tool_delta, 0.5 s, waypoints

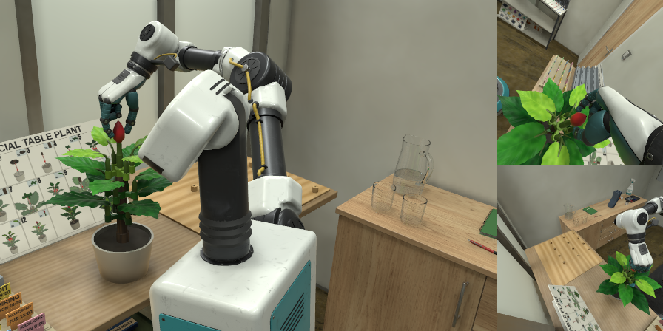R -271 440 1170, -1 100 1, -81 -1 -58, 16, tips 10 26 124, 20 69 125, 7 45 66, -10 41 59, -22 40 53. Base. Camera 823, 2 40 92, 100 -6 0

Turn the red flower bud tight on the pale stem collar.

R500500500500500500484t497517499i505483498m500500503r500500502l501500502 B500500500
